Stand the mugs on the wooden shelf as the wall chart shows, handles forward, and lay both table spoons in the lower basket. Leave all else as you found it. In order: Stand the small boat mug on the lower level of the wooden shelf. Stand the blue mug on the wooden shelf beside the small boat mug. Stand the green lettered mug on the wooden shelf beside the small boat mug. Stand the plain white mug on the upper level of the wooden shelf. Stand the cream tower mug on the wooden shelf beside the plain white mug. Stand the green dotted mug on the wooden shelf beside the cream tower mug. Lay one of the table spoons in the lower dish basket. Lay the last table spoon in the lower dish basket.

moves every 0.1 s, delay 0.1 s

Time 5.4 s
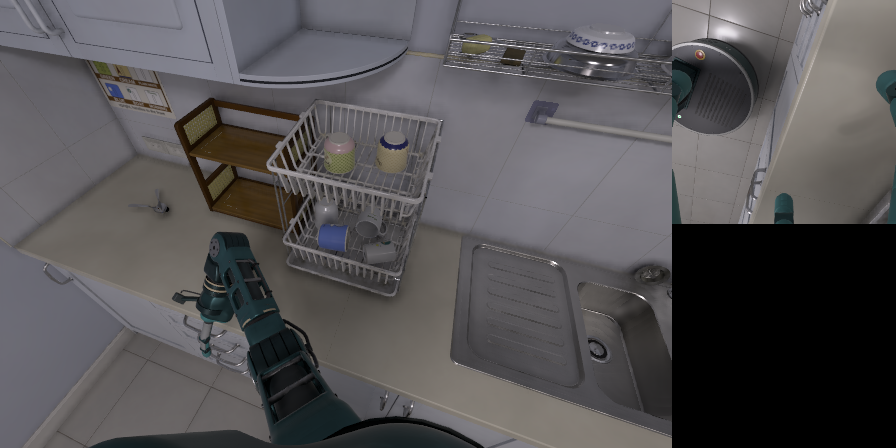C548 R431686336500600500554500584148t500416653i573542653m427542653e474631293 E532548

hold
R503501500502501501500t500506500i495497500m505497500
R507502501505503502500t500512500i490494500m510494500
R515504501509505504500t500511500i490494500m510494500
R523504500513507506500t500502501i496498501m504498501
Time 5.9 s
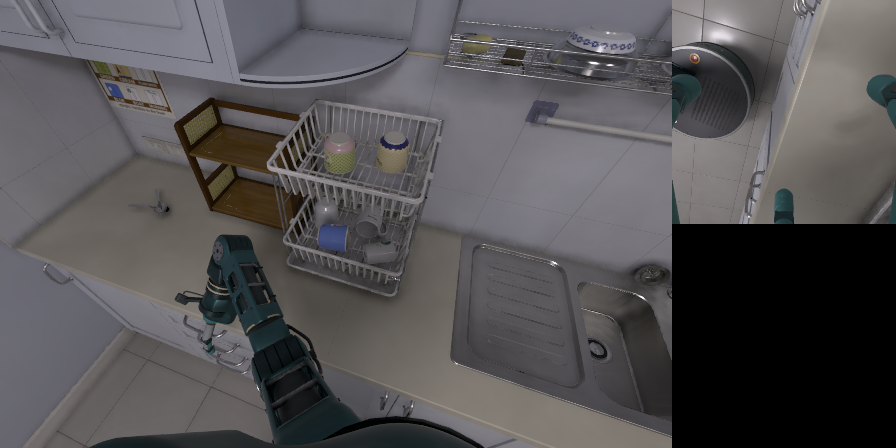C548 R433687336498600504556497583133t500425653i565537653m435537653e476633291 E532548

R531503498517506506500t500512502i482490503m518490503
R536501496519504505500t500499499i499499499m501499499
R544497494520501504500t500499498
R554494492522498503500t500502499i498499499m502499499
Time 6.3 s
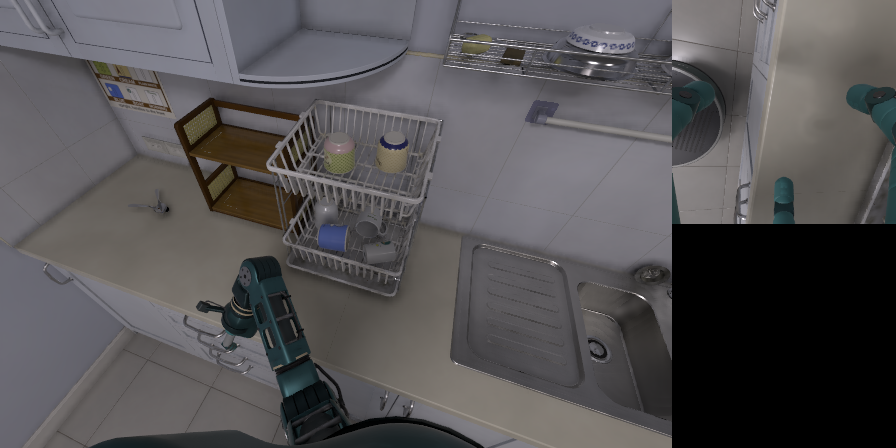C548 R445688336491596528563483576116t500430653i556532654m444532654e486645277 E532548

R562491489524495500500t500501500i503502499m497502499
R566488487524494497500t500499500
R567485486523493494500
R566484486521493491500
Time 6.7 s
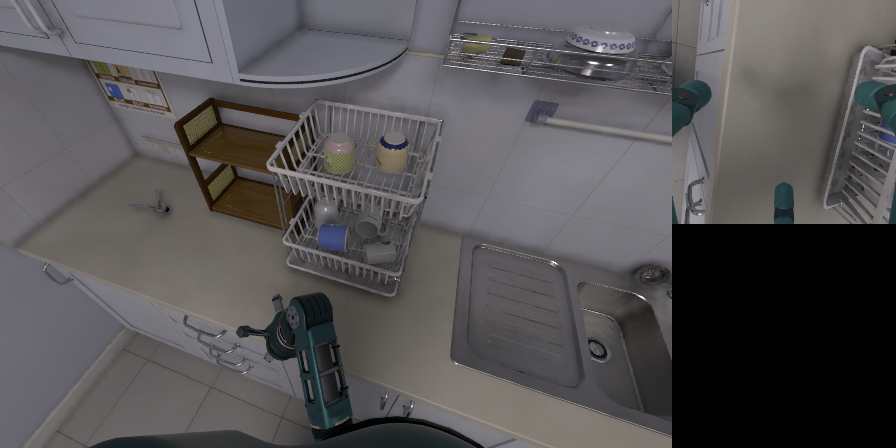C548 R471684332488581557558459571122t500430653i560535653m440534653e500652254 E532548

R565484487519493489500
R565483487517494487500
R565482486516495485500
R565481485514496484500
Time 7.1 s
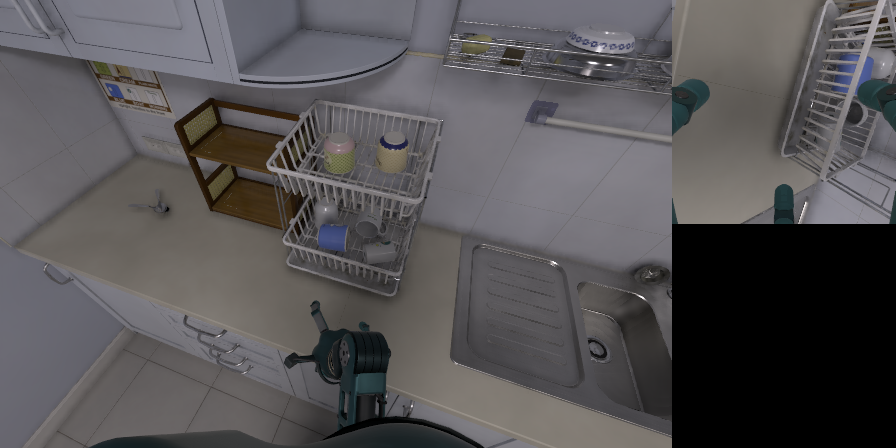C548 R494677327492567573545437563124t500429653i561535652m439535652e502653235 E532548

R565480485512496482500
R564479484510497481500
R564479483509498481500
R563479482509499481500
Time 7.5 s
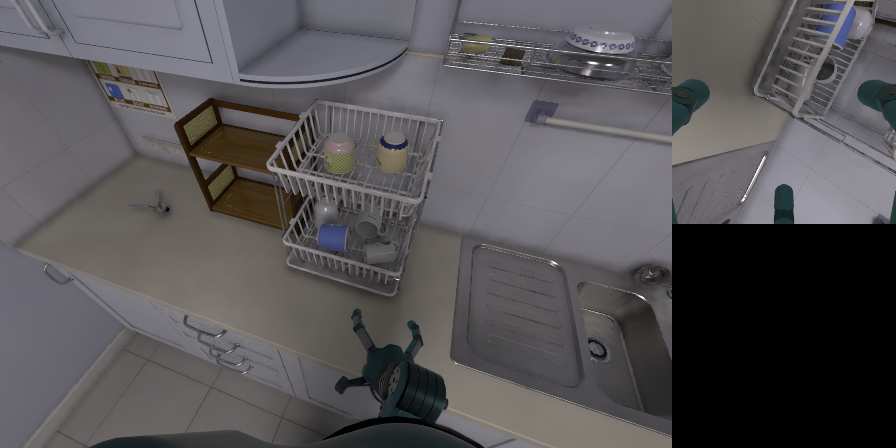C548 R521669321501554584524418552124t500429653i561535652m439535652e495652230 E532548

R563478481508499480500
R562477479507500479500
R562476478507500479500
R559477479506500479500
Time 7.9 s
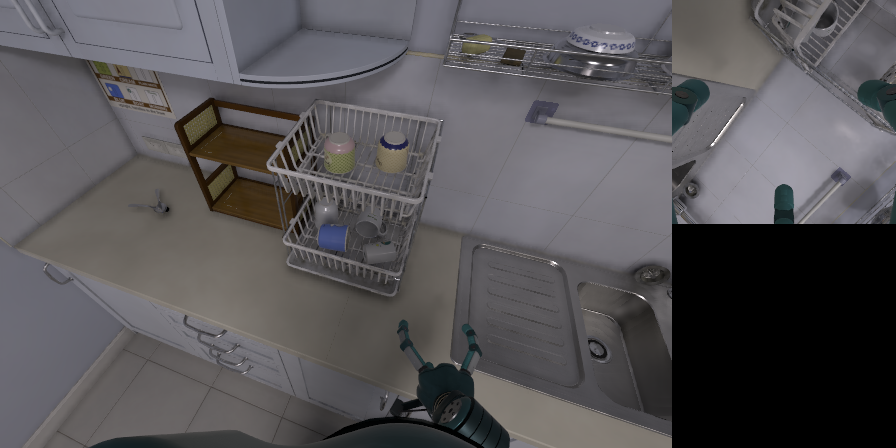C548 R549658311513541590496409542124t500429653i561535652m439535652e492652236 E532548

R554479480506501481500
R547481482505501483500
R539484484504501485500
R532486487503501488500
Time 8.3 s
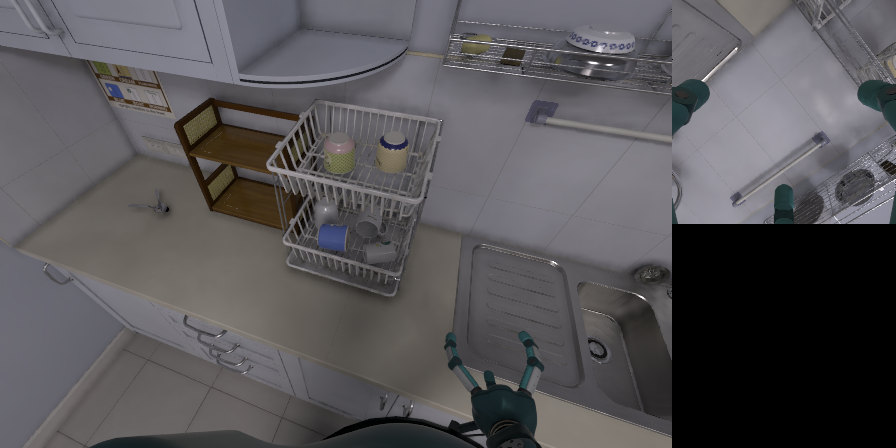C548 R570649303522529593473410535124t500429653i561535652m439535652e498653242 E532548

R522491491502501492500
hold
R502499499
hold
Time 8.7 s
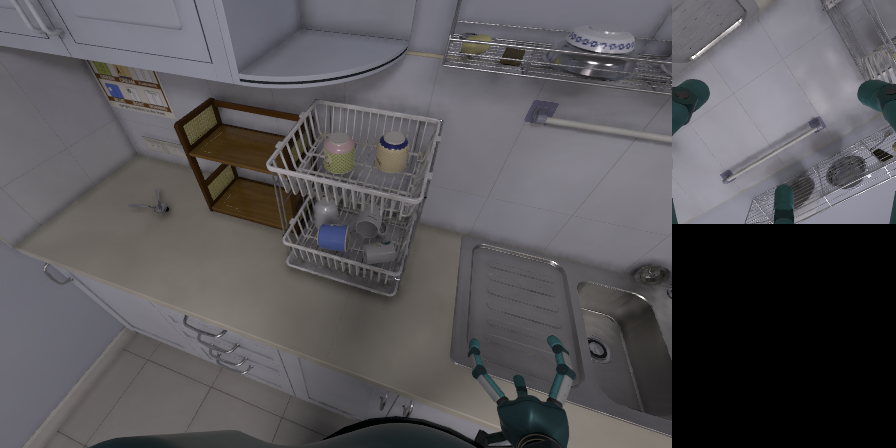C548 R578646300525525594464413533124t500429653i561535652m439535652e503653243 E532548

hold
B500500502
B500500506
B500500513
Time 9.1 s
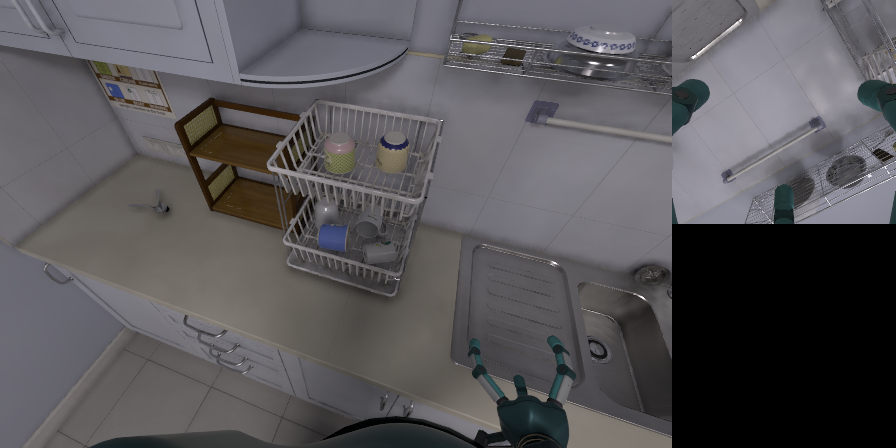C548 R578646300525525593464413533124t500429653i561535652m439535652e503653243 E532548

B500500521
B500500528
B500500534
R499500501 B500500540
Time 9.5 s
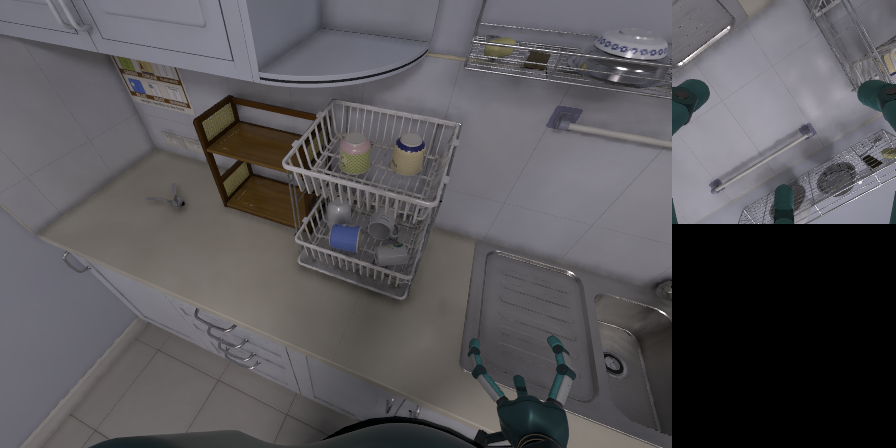C548 R578646300525525593464413533124t500429653i561535652m439535652e503653243 E532548

B500500546
B500500552
B500500557
B500500563
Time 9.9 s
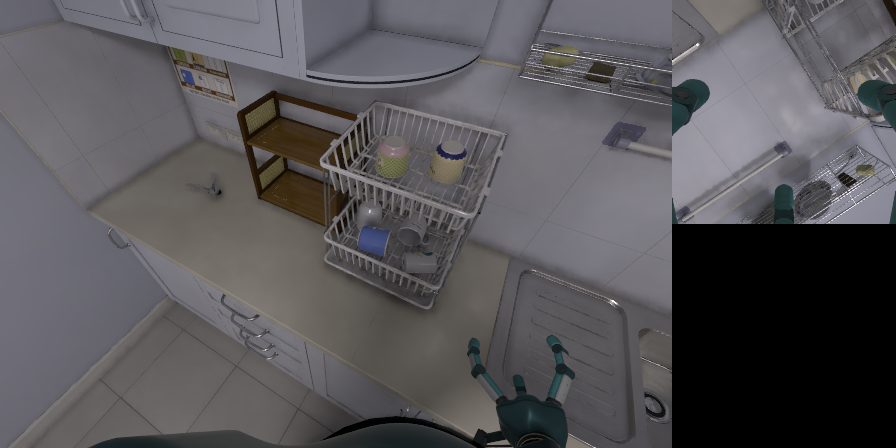C548 R577646300525525593465413533124t500429653i561535652m439535652e503653243 E532548

B500500567
B500500572
B500500576
B500500580
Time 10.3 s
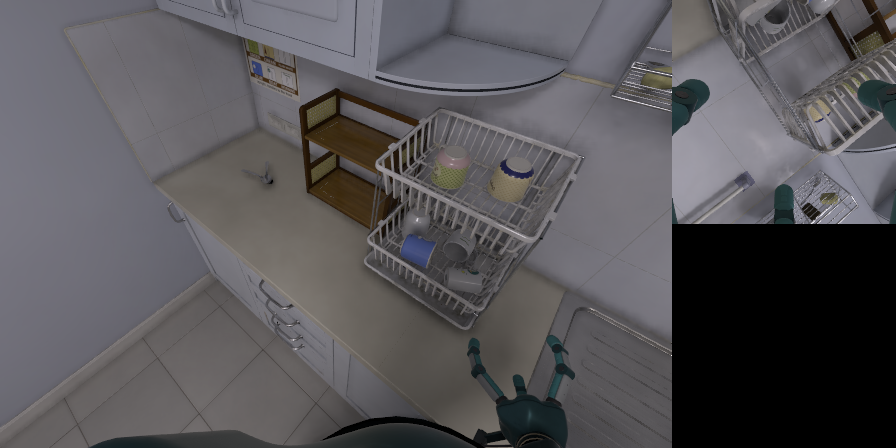C548 R577646300525525593464413533124t500429653i561535652m439535652e502653243 E532548

B500500583
B500500585
B500500587
R499500501 B500500589
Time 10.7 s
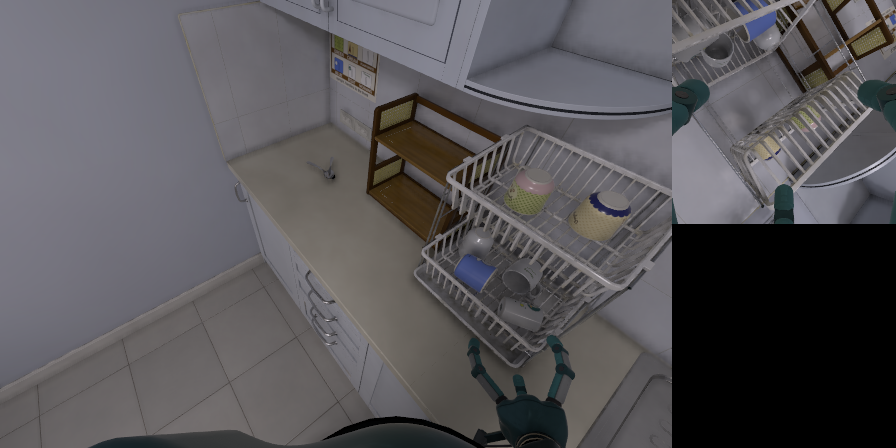C548 R577646300525525593464413533124t500429653i561535652m439535652e503653243 E532548

B500500590
B500500591
B500500591
B500500591
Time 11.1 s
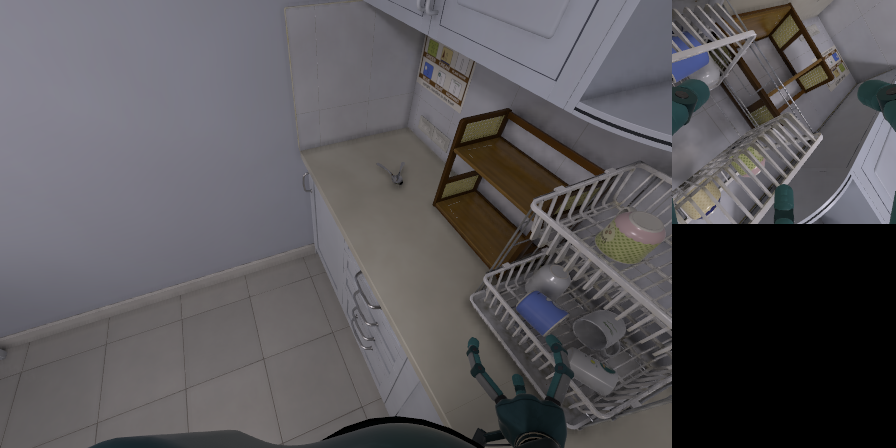C548 R577646300525525593465413533124t500429653i561535652m439535652e503653242 E532548

B500500589
B500500588
B500500586
B500500584
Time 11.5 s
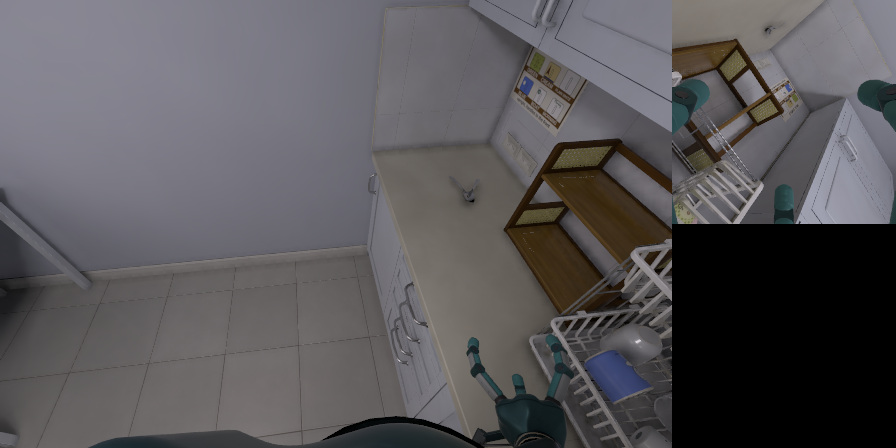C548 R577646300525525593464413533124t500429653i561535652m439535652e502653243 E532548

B500500580
B500500577
R501500499 B500500572
B500500568
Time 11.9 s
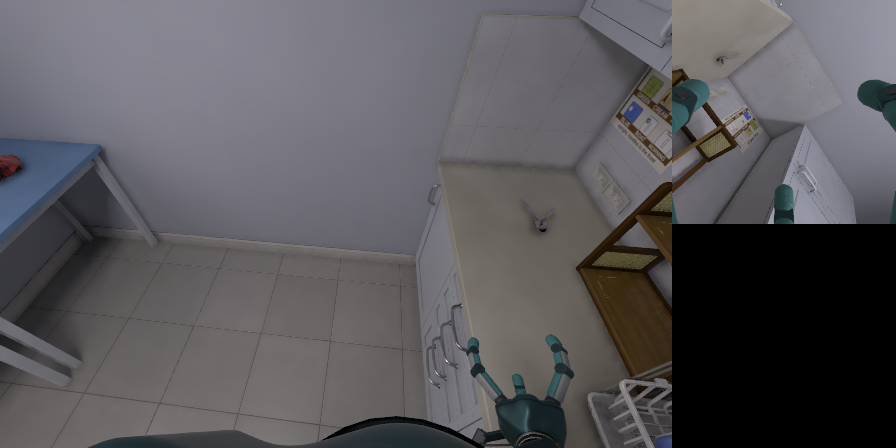C548 R577646300525525593464413533124t500429653i561535652m439535652e503653243 E532548

B500500563
B500500558
B500500552
B500500547
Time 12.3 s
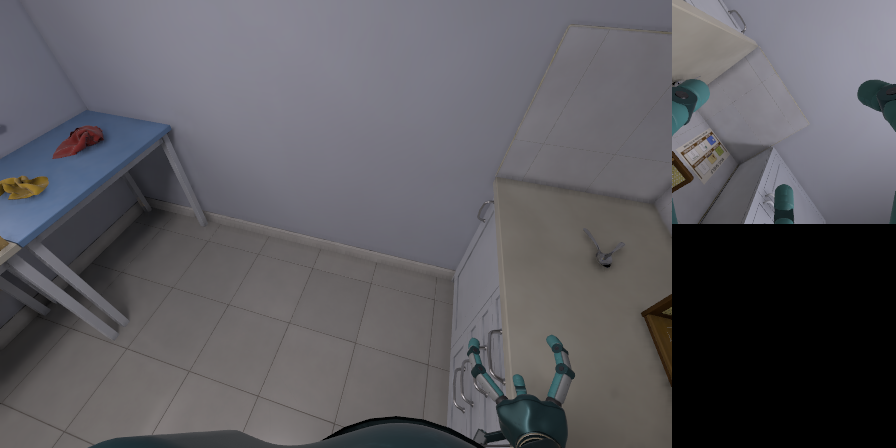C548 R577646300525525593464413533124t500429653i561535652m439535652e503653243 E532548

B500500541
B500500534
B500500528
R500500499 B500500521
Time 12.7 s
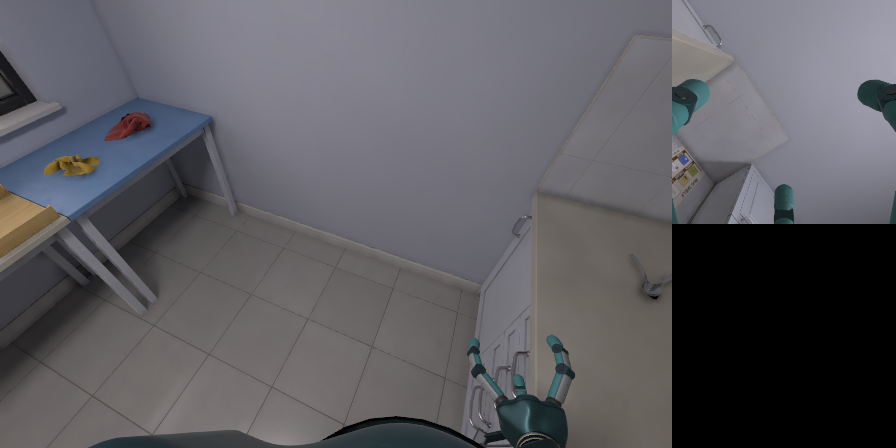C548 R578646300525525593464413533124t500429653i561535652m439535652e503653243 E532548

B500500514
R501500499 B500500507
B503500502
B511500500
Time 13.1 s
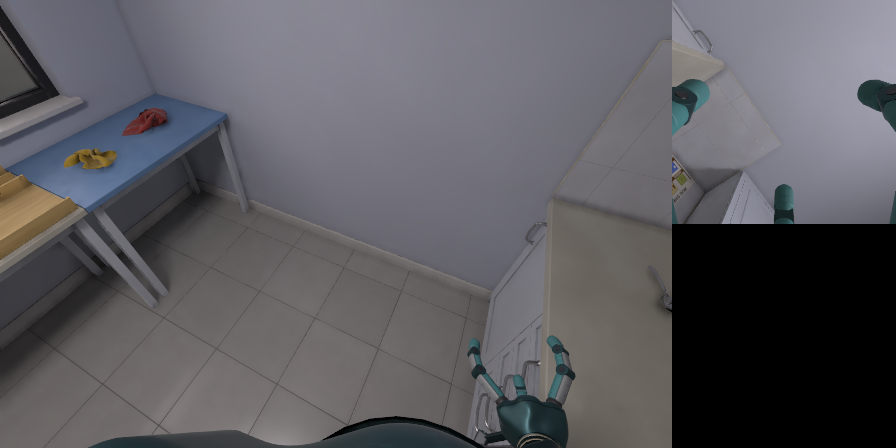C548 R578646300525525593464413533124t500429653i561535652m439535652e502653243 E532548

B523500499
B535500500
B546500500
B555500500
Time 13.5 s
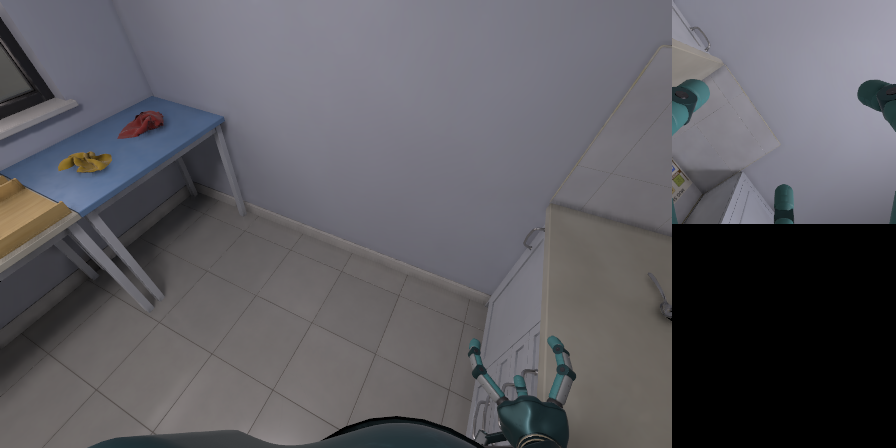C548 R578646300525525594464413533124t500429653i561535652m439535652e502653242 E532548

B562500499
B566500499
B570500499
B571500500
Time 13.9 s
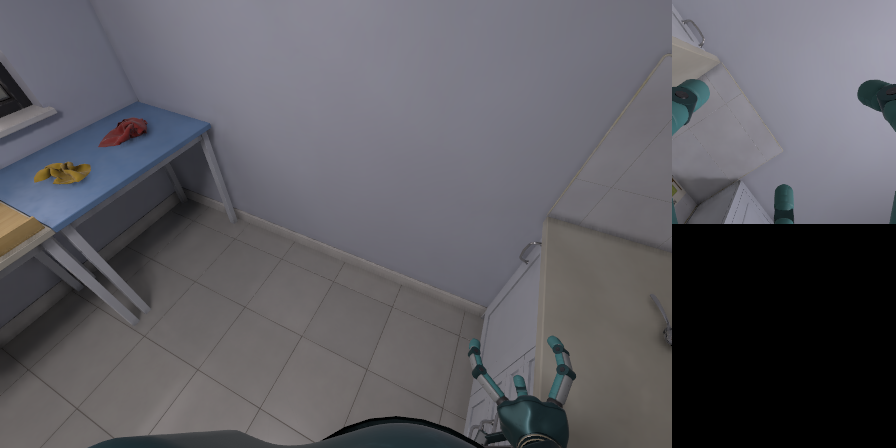C548 R578646300525525593464413533124t500429653i561535652m439535652e501653240 E532548

B569500500
B565500500
B560500500
B553500500
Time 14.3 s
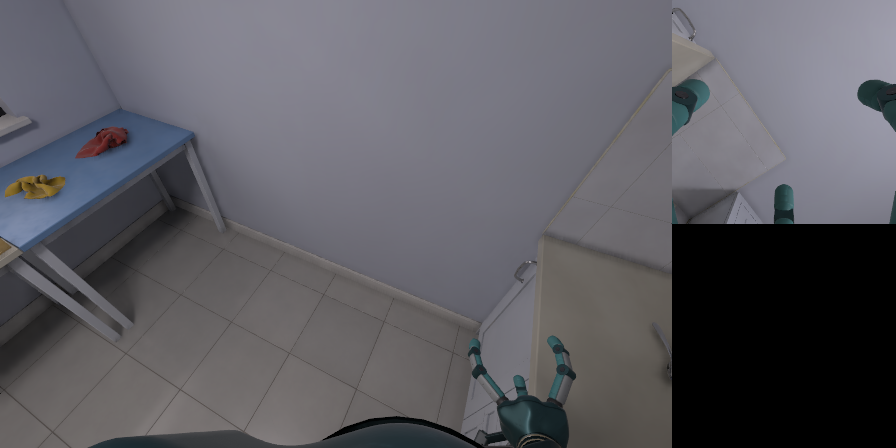C548 R578646299525525593465413533124t500429653i561535652m439535652e500653239 E532548

B544500500
B533500500
B522500500
hold
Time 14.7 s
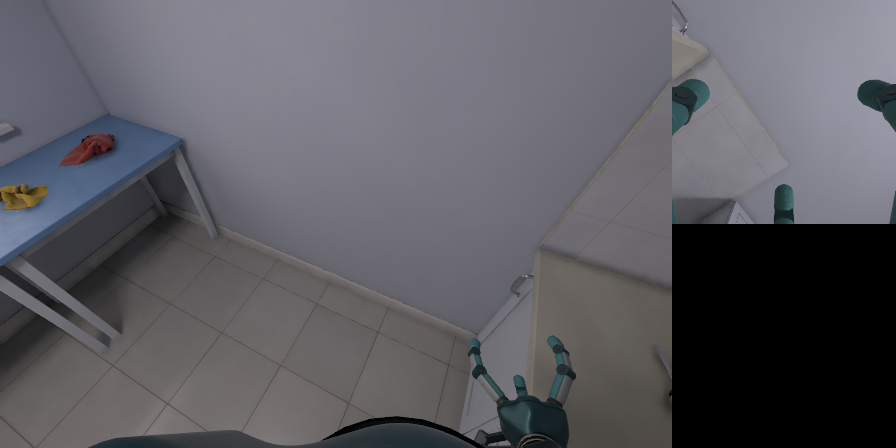C548 R577646299525525593465413533124t500429653i561535652m439535652e502653242 E532548

B502500496
B500500489
B502500480
B503500472
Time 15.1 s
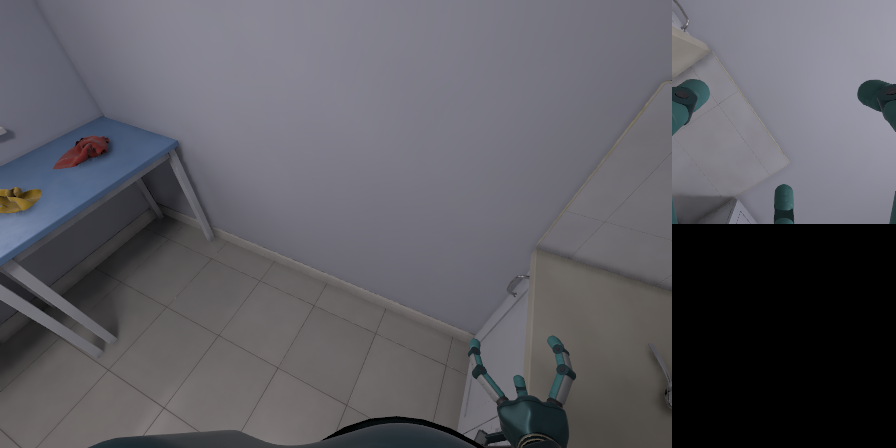C548 R578646300525525594464413533124t500429653i561535652m439535652e503653244 E532548

B504500463
B505500455
R501500499 B506500448
B506500442
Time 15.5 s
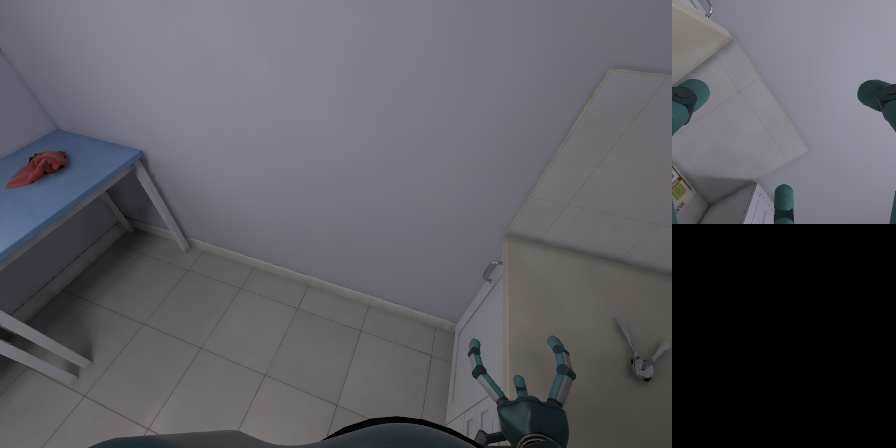C548 R578646299525525593465413533124t500429653i561535652m439535652e502653242 E532548

B507500435
B507499429
B508499424
B508499421
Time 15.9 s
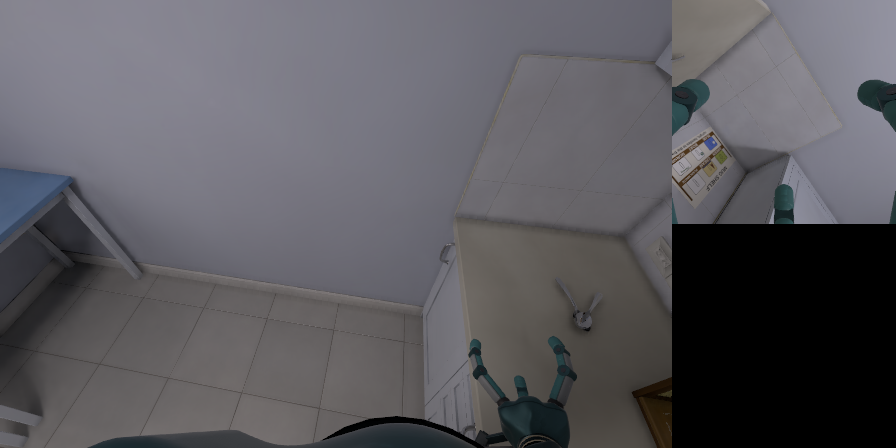C548 R578646299525525593464413533124t500429653i561535652m439535652e502653243 E532548

B509499418
B509499414
R500500499500501500500 B509499412
B509499411
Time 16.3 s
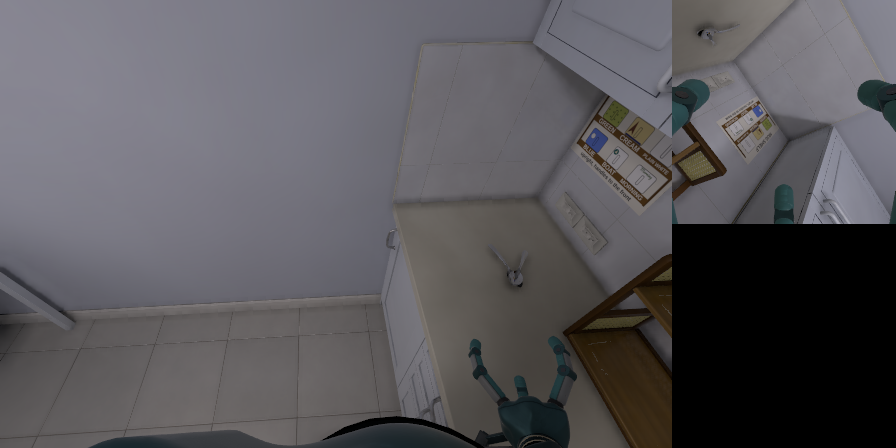C548 R578646299525525593464413533124t500429653i561535652m439535652e502653243 E532548

B509499412
B510499413
B509499415
B509499417
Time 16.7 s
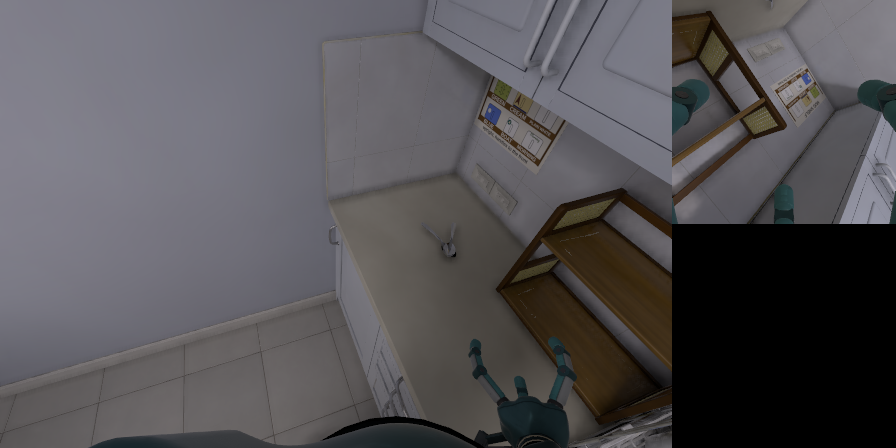C548 R578646299526525593465413533124t500429653i561535652m439535652e502653243 E532548

B508499420
B508499425
B507499430
B507499436
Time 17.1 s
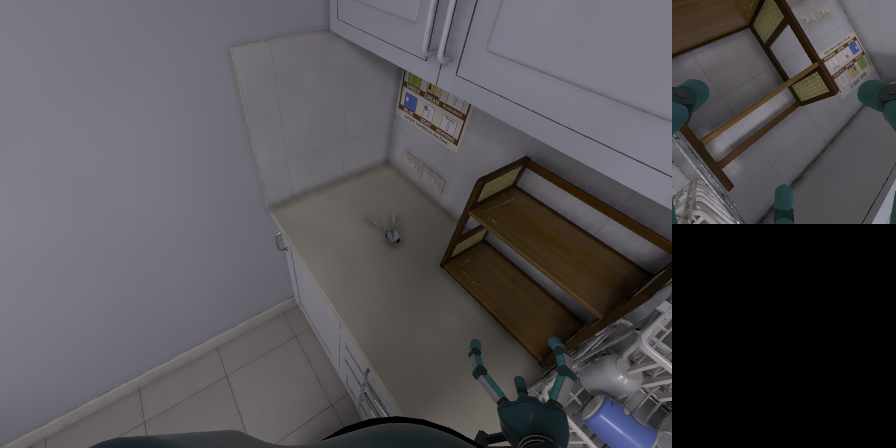C548 R578646299526525593465413533124t500429653i561535652m439535652e502653243 E532548

B506499442
B505499449
B504500456
R499499500 B504500463
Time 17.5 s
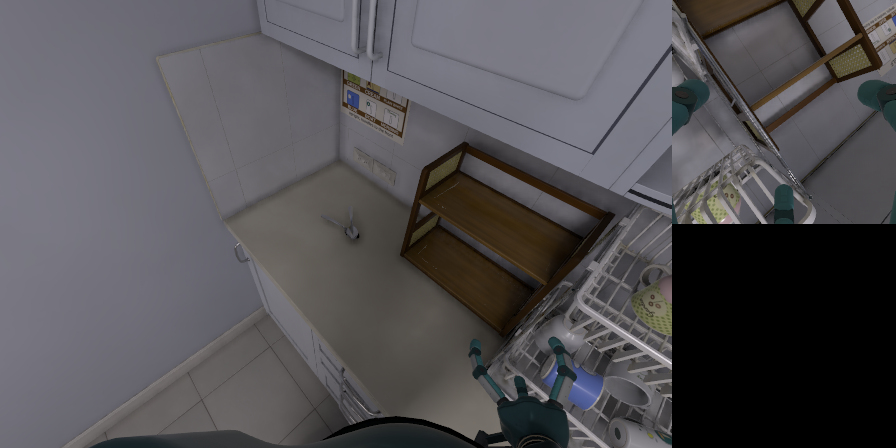C548 R578646299526525593465413533124t500429653i561535652m439535652e502653243 E532548

B503500471
B502500480
R500500501500499500500 B501500489
R499500501
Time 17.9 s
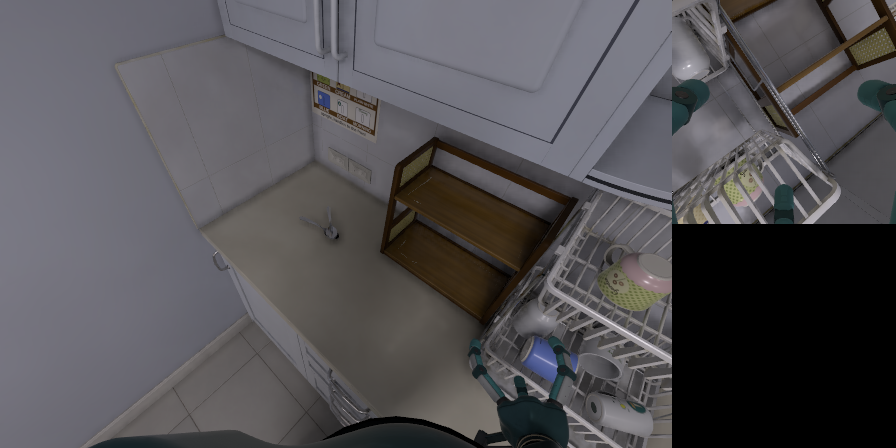C548 R578646299526525593465413533124t500429653i561535652m439535652e502653243 E532548

hold
hold
hold
R500501500
R500505500e500505500
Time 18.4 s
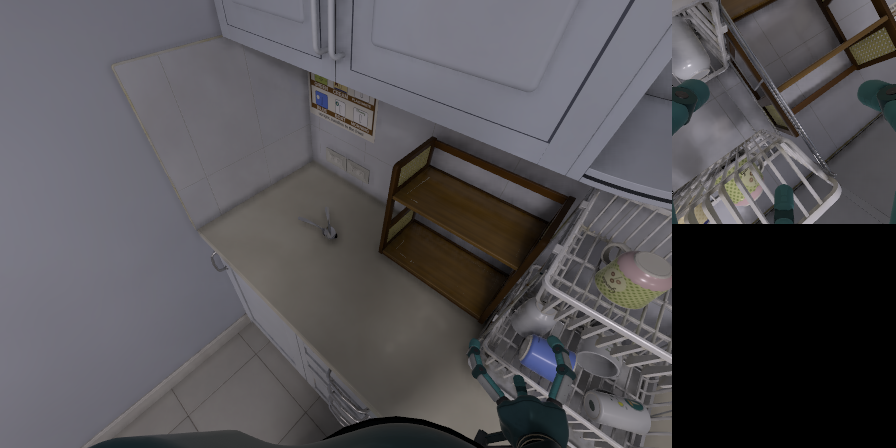C548 R578646300525525593464413533124t500429653i561535652m439535652e503653243 E532548

R500512500e500512500
R500519500e500519500
R500524500e499522500
R500527500e497523500
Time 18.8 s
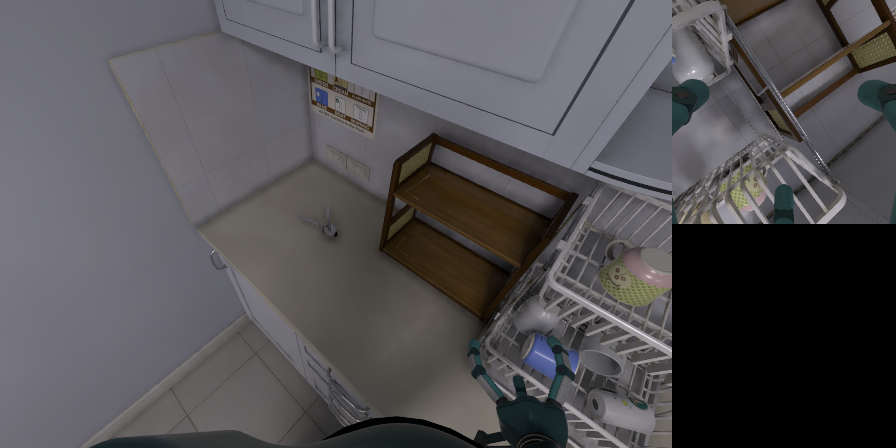C548 R578646300525525593464413533124t500429653i561535652m439535652e502654243 E532548

R500526500e498522500
R500523500e499522500
R500522500e500522500
R500522500e500522500
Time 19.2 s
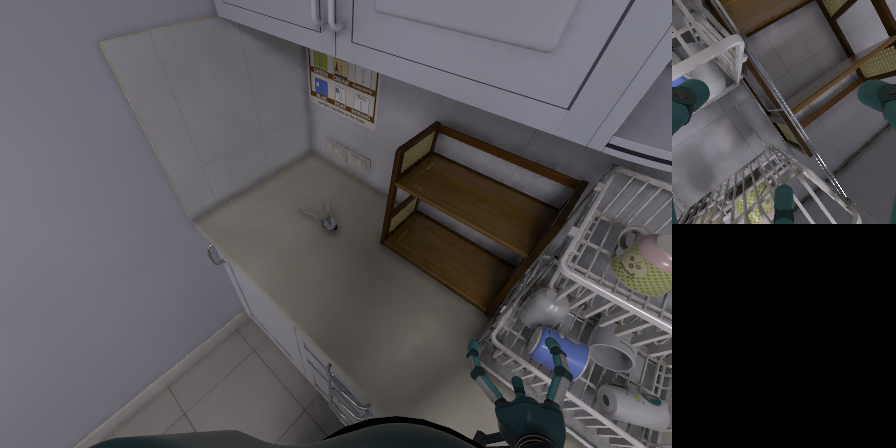C548 R578648300525525593464413533124t500429653i561535652m439535652e501654243 E532548

R500522500e500522500
R500522500e501522500
R500521500e501522500
R500520500e501522500
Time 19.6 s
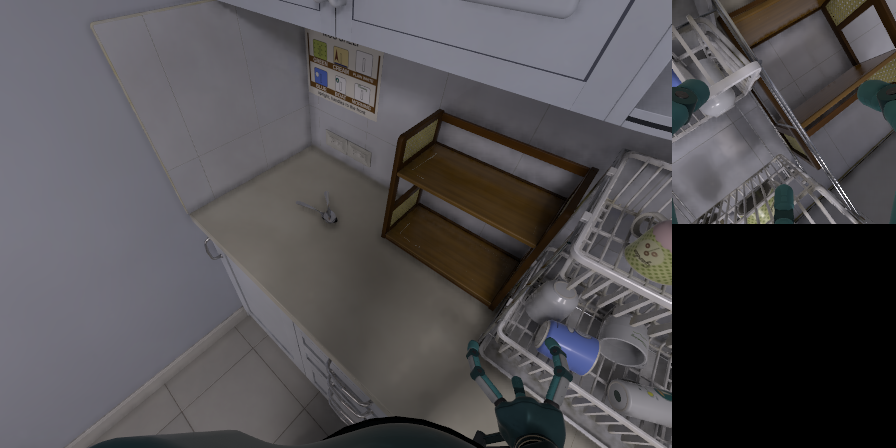C548 R578648300525525593464413533124t500429653i561535652m439535652e501653243 E532548

R500521500e500522500
R500522500e500522500
R500521500e501522500
R500519500e503522500
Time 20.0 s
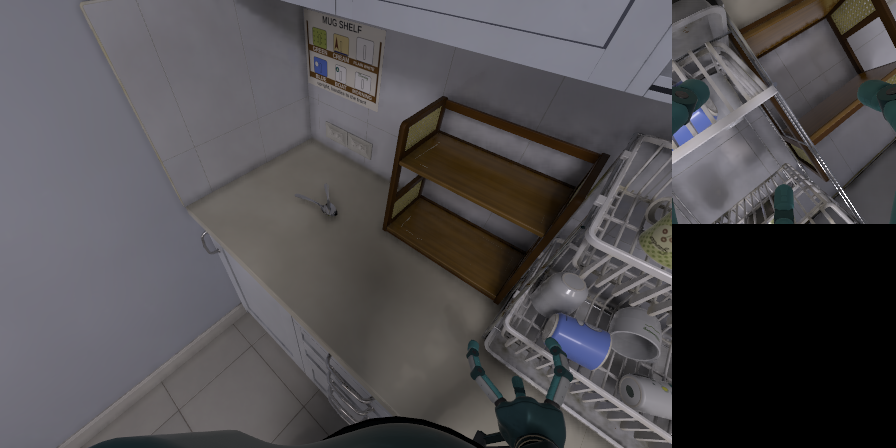C548 R578648300525525593464413533124t500429653i561535652m439535652e501653243 E532548

R500514500e505521501
R500507500
hold
hold
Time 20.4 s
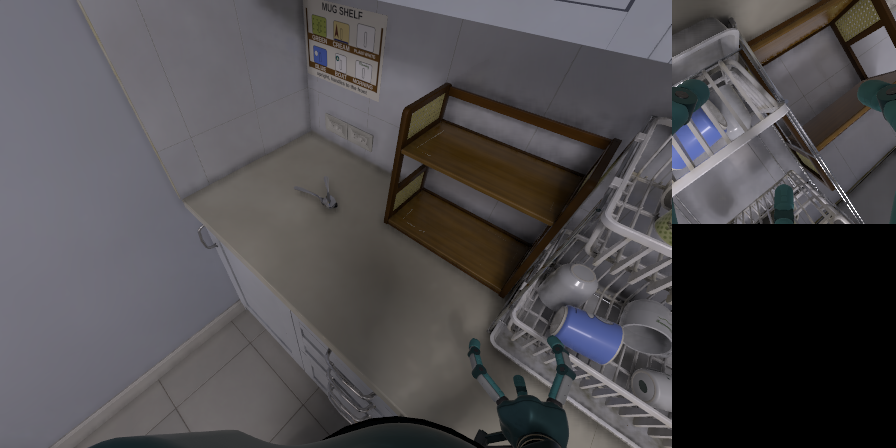C548 R578646300525525593464413533124t500429653i561535652m439535652e503653243 E532548

hold
hold
hold
E488498
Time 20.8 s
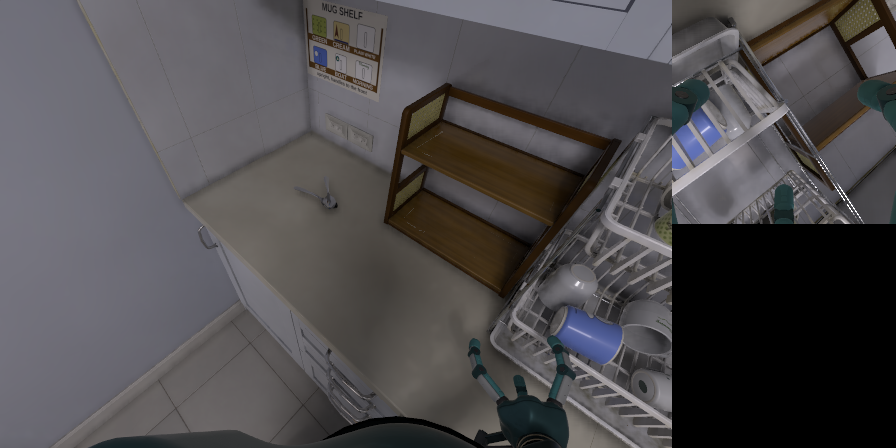C548 R578646300525525593464413533124t500429653i561535652m439535652e503653243 E532548

E461493
E427486
E399481
E389479
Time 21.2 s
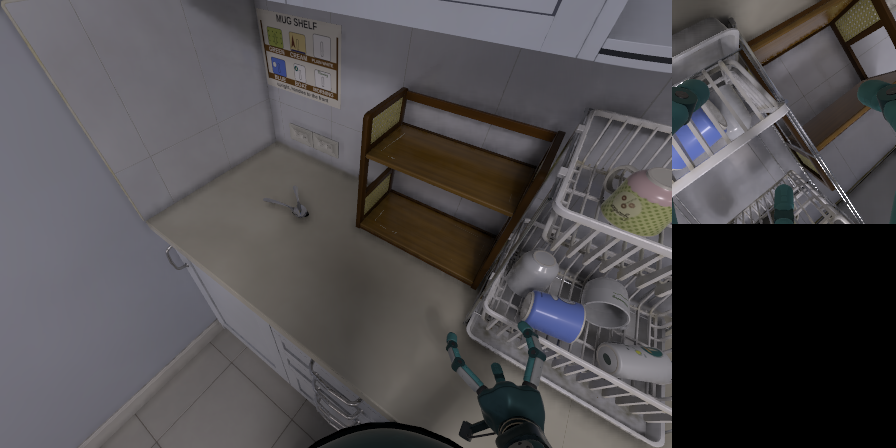C546 R565647312509525596459413526124t500429653i561535652m439535652e501654244 E523546

E400481
E431487
hold
hold
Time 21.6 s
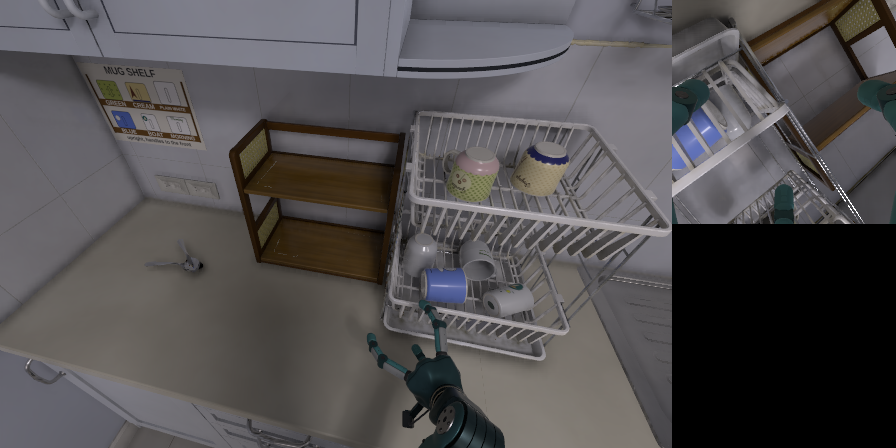C542 R529648332472525593452413509124t500429653i561535652m439535652e496655244 E500542

hold
hold
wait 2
R503499501500504506500t500504500i498499500m502499500
R506498502500509513500t500509500i494496500m506496500
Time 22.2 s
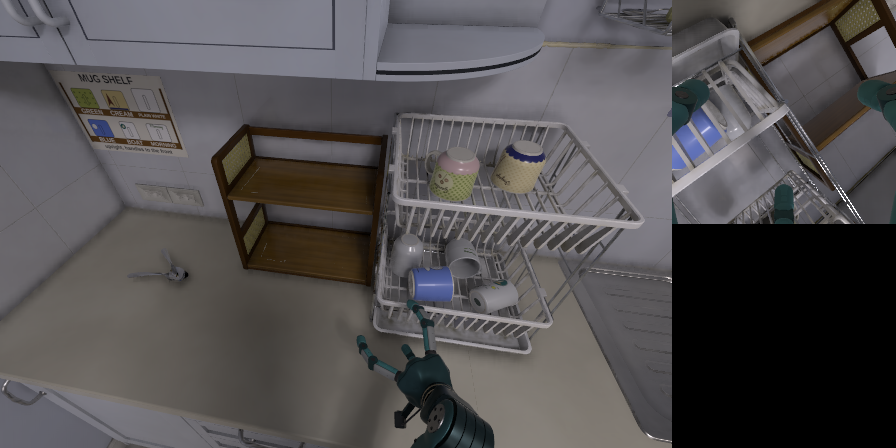C542 R526648333469525592452413508124t500429653i561535652m439535652e496655244 E499541

R510496503500515522500t500513500i489494500m511494500
R513494503500520528500t500509500i489494500m511494500
R517493504500523534500t500505500i495497500m504497500
R518492505500524537500t500503500i496498500m504498500
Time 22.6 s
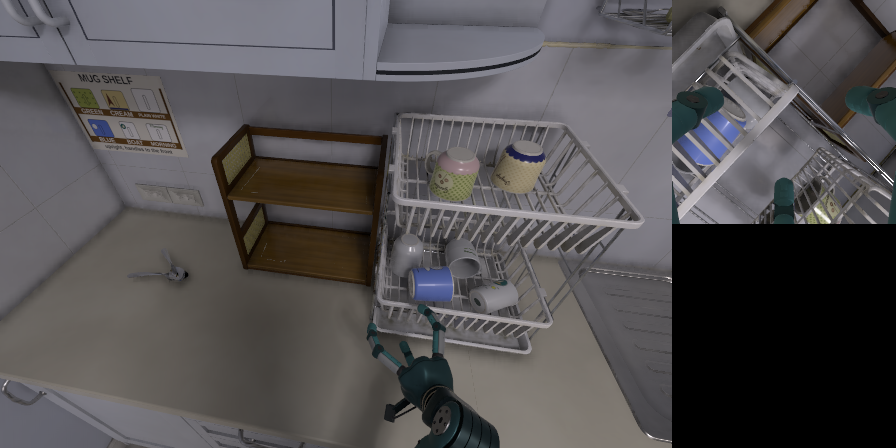C542 R530647334479519596474404513105t500440653i553530652m447530652e496655244 E499541

R519492505500525540500t500495500i496498500m504498500
R520491505500525540500t500507500i482489498m519489498
R520491505500524541500t500502500i499500500m501500500
R521490506500524541500t500508500i495497500m505497500
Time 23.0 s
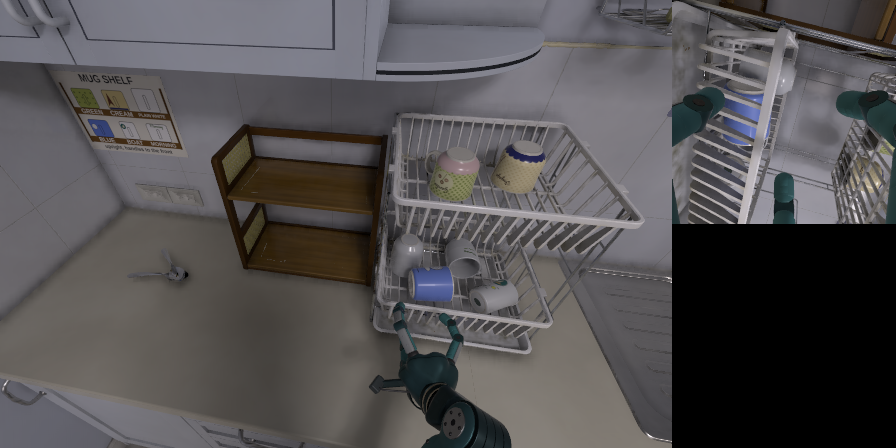C542 R539643336508515599538408511088t500442653i543525652m457525652e498655246 E499541

R521490506500524542500t500500499i508505501m492505501
R521491506500523542500
R522491506500523543500t500498500
R523490507500523543500
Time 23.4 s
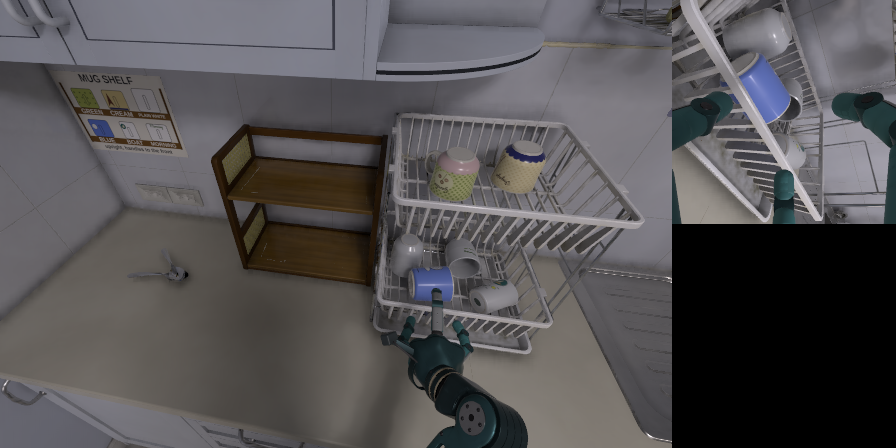C542 R548639338528525592583445490088t500447652i545526653m455526653e504655251 E499541

R523491507500522543500
R523491508501522543500
R523491508501522543500
R523492509501521543500
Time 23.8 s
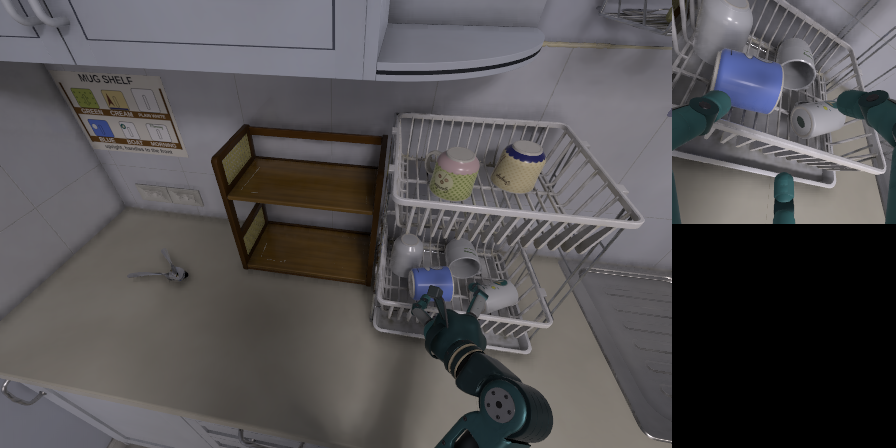C542 R558636341535545582592501461092t500446653i547527653m453527653e513652257 E499541

R524493509501521544500
R524494510501521544500
R524495511501521542500
R523497512501520539500
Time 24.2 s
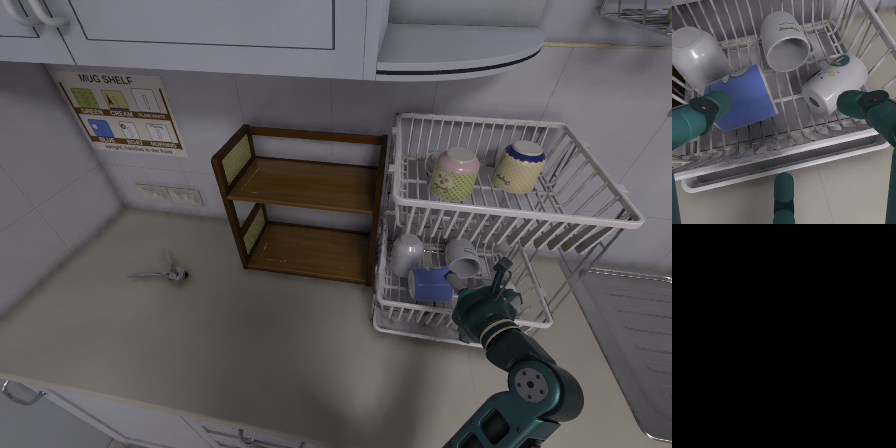C542 R567633345524563574560550438092t500446653i547527653m453527653e523649263 E499541

R522501513501519534500
R521506515499517529500
R522512520496517524500
R523516523492516519500
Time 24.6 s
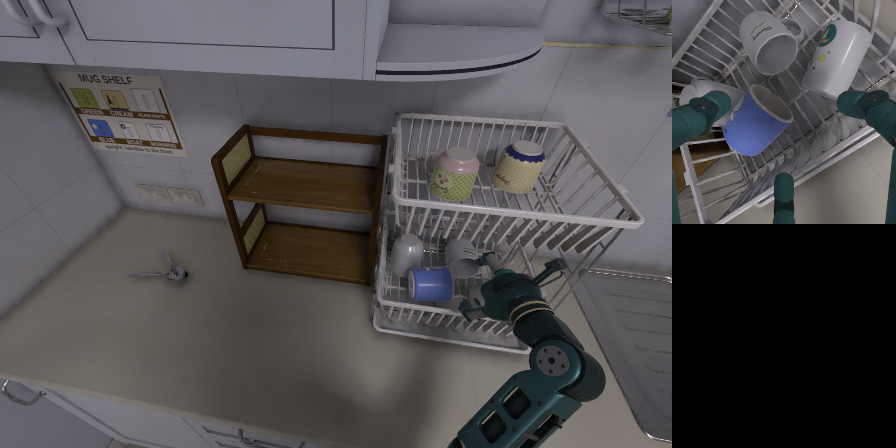C542 R576633350509571570511569428092t500446653i547527653m453527653e529645267 E499541

R522520524487513511500
R520523522482510504500
R517523516480507499500
R514522510480505497500
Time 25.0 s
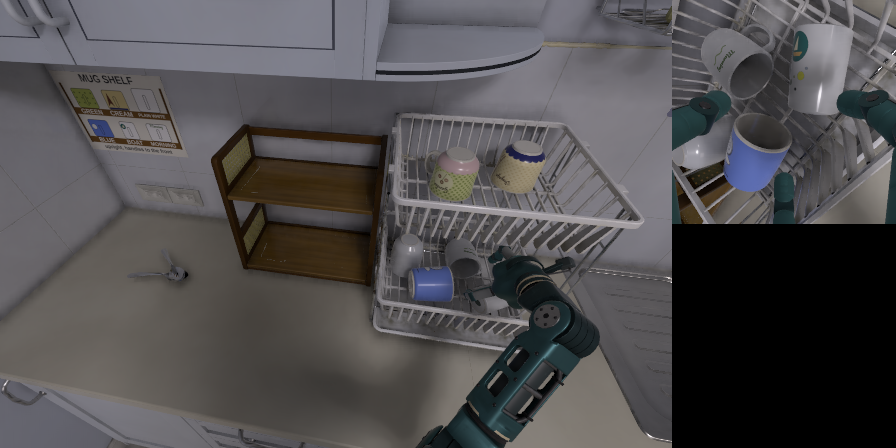C542 R585641359507583555484556418092t500446653i547527653m453527653e535638277 E499541

R510518506482504496500
R507515503486504497500
R504508501492502498500
hold
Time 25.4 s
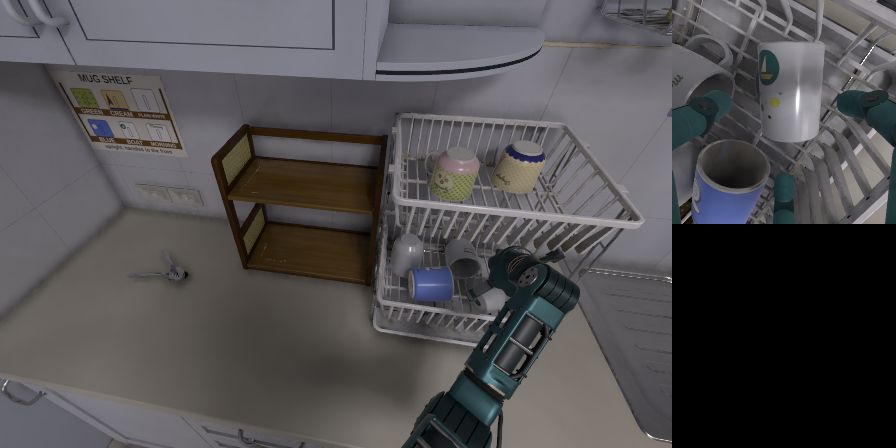C542 R590649361512593534481536409092t500446653i547527653m453527653e537632285 E499541

hold
hold
R501510503499500499500
R502520506498500499500
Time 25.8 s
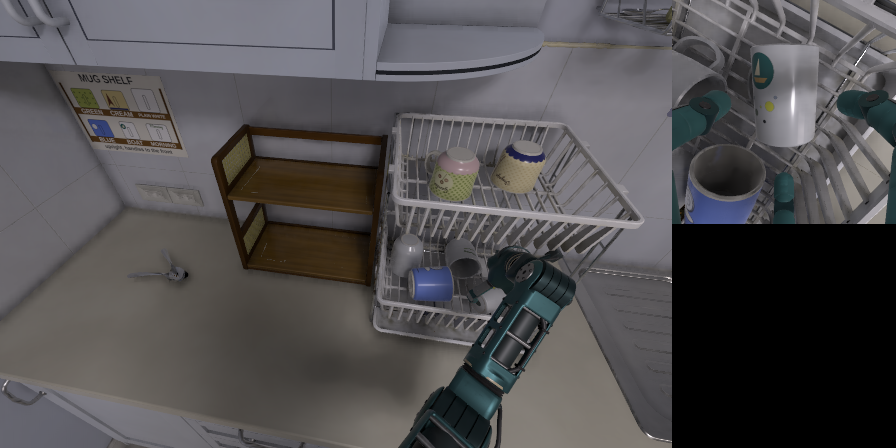C542 R591650361513595530480532407092t500446653i547527653m453527653e537631286 E499541

R503526508
R503524508499500500500
R503520506
R502515504
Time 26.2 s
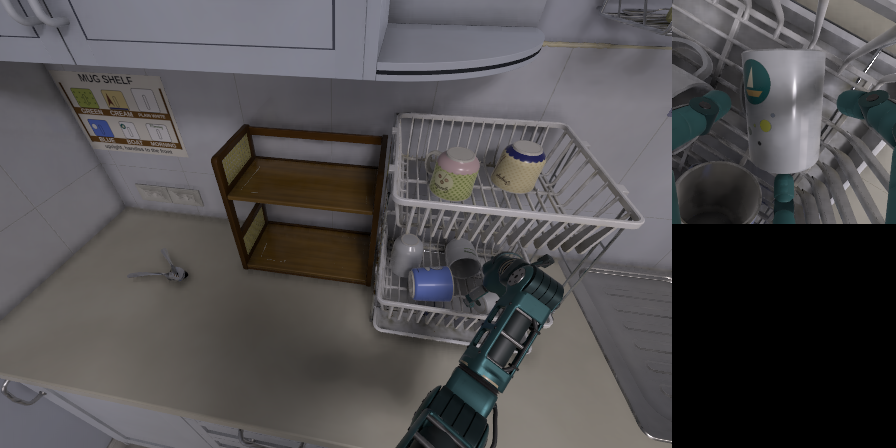C542 R592658363514595528480530407092t500446653i547527653m453527653e537632286 E499541

R501508502
hold
hold
hold
Rt500505500i496498500m504498500
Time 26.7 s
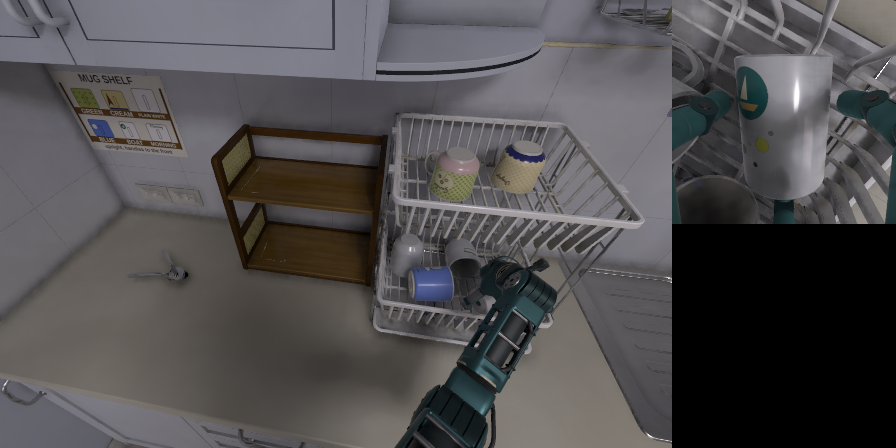C542 R592663365514595528480530407092t500446653i547527653m453527653e537632287 E499541

hold
Rt500505500i496498500m504498500
Rt500505500i496498500m504498500
Rt500505500i496498500m504497500
